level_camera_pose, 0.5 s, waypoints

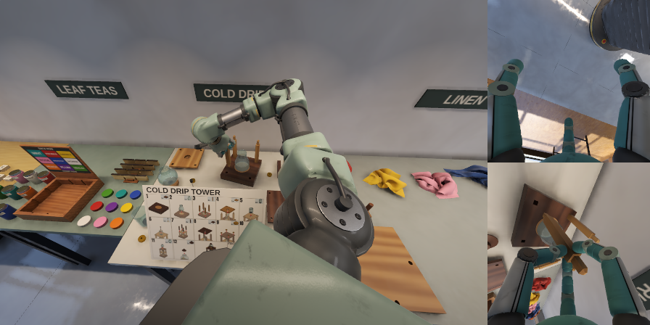R -83 481 613, 20 78 59, 25 -63 74, 14, tips 0 -12 143, 16 6 145, -15 6 145. L -355 326 -495, 0 100 0, 55 0 84, 142, tips 0 82 147, 71 -41 147, -71 -41 147. Base. Head -57 43. Camera 699, 0 69 73, 100 0 0
R479620403520578559525437574014t500500500i500500500m500500500 L411581126500600500555500584142t500500500i500500500m500500500 B500500500 E500500

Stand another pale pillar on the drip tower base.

R476623403519577561524436573000t500502499i486497494m514497494 L412581126500600500555500584142
